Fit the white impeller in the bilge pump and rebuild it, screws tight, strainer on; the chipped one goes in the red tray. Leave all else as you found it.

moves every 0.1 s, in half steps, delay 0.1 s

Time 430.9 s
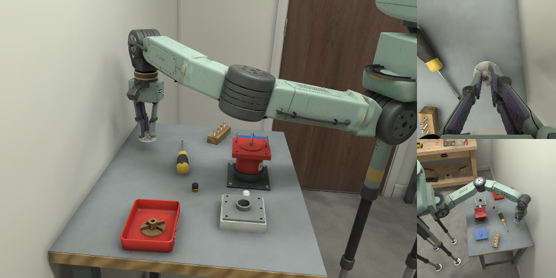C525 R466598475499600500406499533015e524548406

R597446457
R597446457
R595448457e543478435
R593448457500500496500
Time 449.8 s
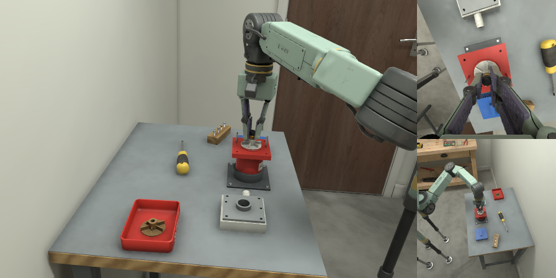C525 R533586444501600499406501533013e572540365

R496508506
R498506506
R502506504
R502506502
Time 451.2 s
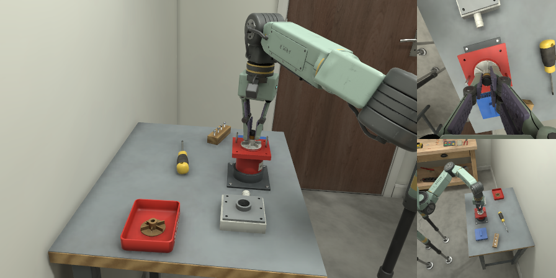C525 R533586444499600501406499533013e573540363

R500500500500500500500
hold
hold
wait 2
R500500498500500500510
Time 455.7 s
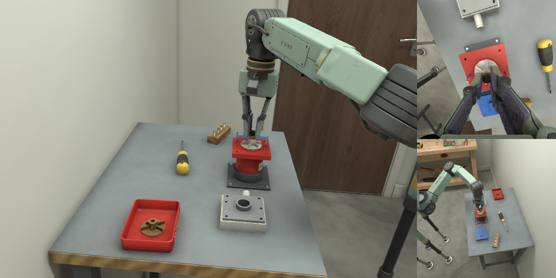C525 R533583444499600501406499533013e573538364

R500494500
R500492500
hold
R500492500500500500500
hold
R500500500
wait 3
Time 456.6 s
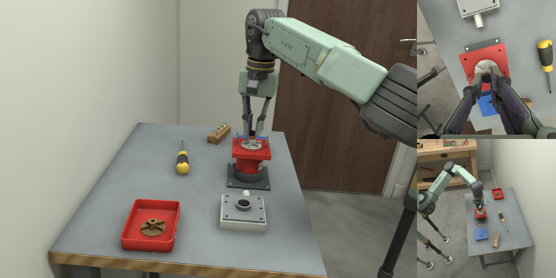C525 R533583444499600501406499533013e573538364

R500500500500500500510
hold
hold
R502500500
hold
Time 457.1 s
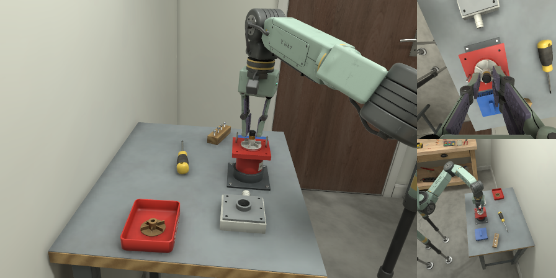C525 R533583444499600501406499533024e573538364

hold
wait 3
R500502500
R500504500
hold
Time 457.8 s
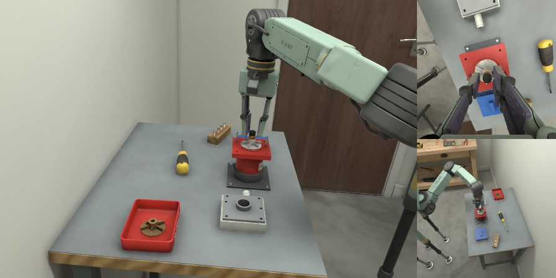C525 R533583444499600501406499533024e573538364

hold
R500478498
R498460492500500500540
R492460466500496500540
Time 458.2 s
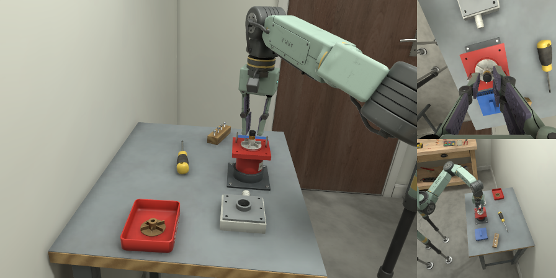C525 R533579443499600501406499533024e574536364

R487476438500492498540
R481490410500488498540
R479504398498486498540e545518453
R479518396498486498540e543526455
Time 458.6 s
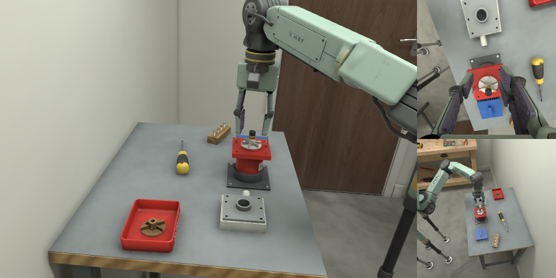C525 R530576429500600501404500527051e580536358

R479532402498484500540e541532457
R483558416498484500540e537536461
R489580436498486500537e530540466
R491584452500488500500e522542474
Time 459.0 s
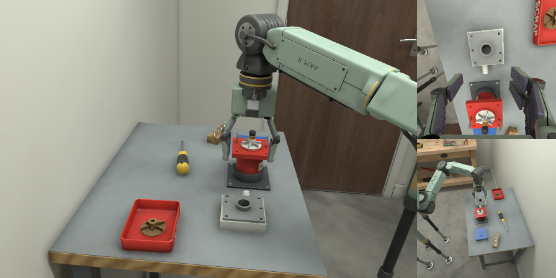C525 R526586409501600500401501516086e589543349

R493576462500488500500e518540478
R496556474500492500500
R498536484498494500500
R498518492
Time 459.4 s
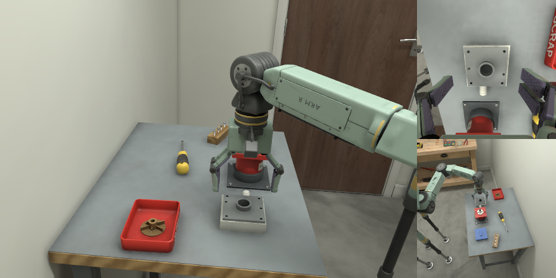C525 R525601402501600500400501508110e593552344

hold
hold
R500500500
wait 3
R500516500500500502500
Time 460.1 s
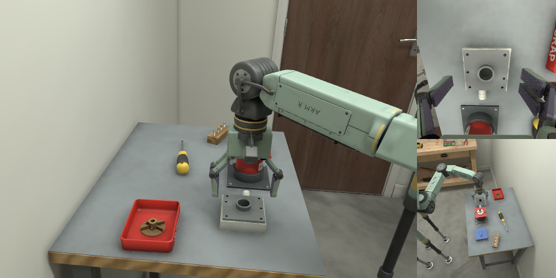C525 R525602401501600500400501508110e593552344

R500534498
R500546498502500502500
R500550500
R500544500
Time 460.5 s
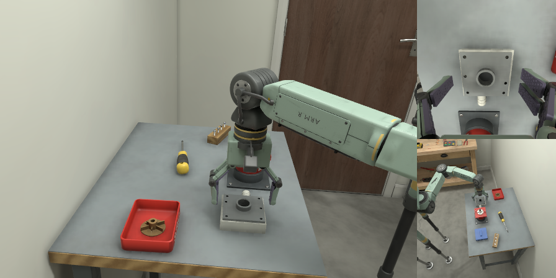C525 R525608401500600500400500508110e594555343

R500536500
R500520500
hold
hold
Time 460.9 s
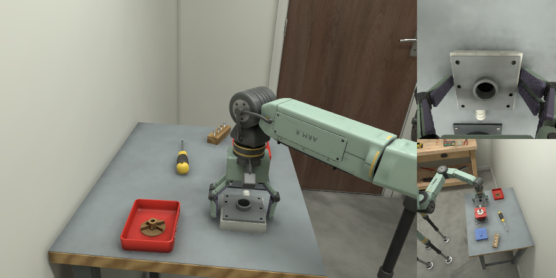C525 R525615401500600500400499507110e594559342

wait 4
R500500500500500500476
hold
hold
hold
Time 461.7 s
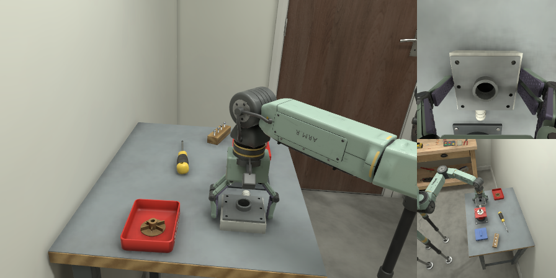C525 R525615401499600500400499508105e594559342

hold
hold
hold
hold
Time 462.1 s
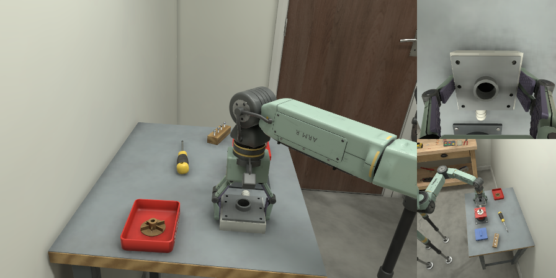C525 R525615401500600500400499508095e594559342

hold
hold
R500482500
R500460502
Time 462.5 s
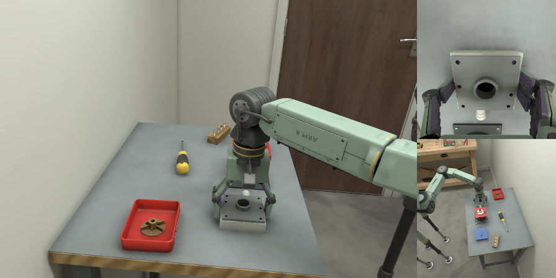C525 R525615401500600500400499508095e594559342

R502434510
R504416518e490464512
R506402526
R508394534
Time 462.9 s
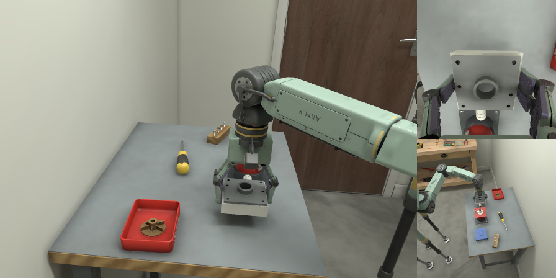C525 R525603403499600500400499508094e593553344

R509398542
R509408552
R513434576
R517460596
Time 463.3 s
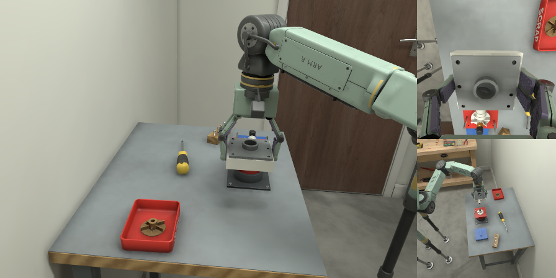C525 R527581412499600500400499508094e589541349

R521478606500502500500e449474551
R521490604
R517504592
R513518574
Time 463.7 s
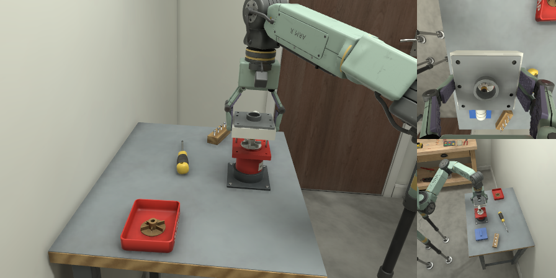C525 R531576436499600500400499508094e577533362

R507528542
R504530514
R500520502
hold
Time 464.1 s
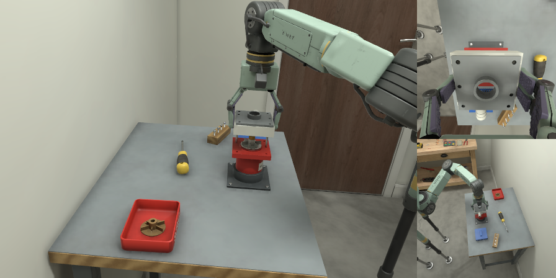C525 R533581444500600500400500508094e574534365

R500500500
hold
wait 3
R500500500
R500504500
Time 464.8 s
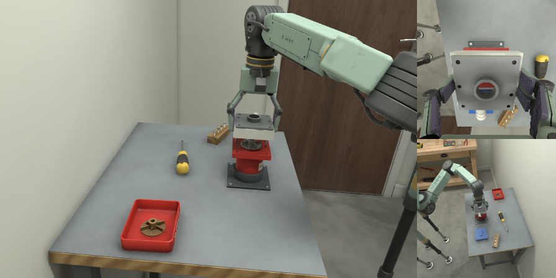C525 R533582444499600500400499508094e574534365

R500508500
R500510498
R500510498
R500510500
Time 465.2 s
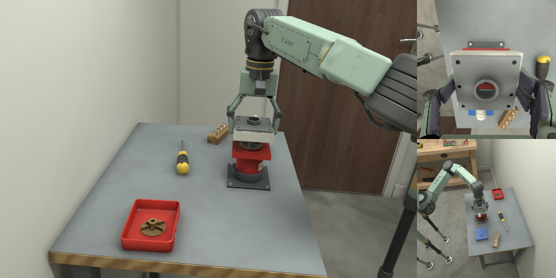C525 R533584444499600500400499508094e574535364

R500510500
R500510500
R500510500
R500510500
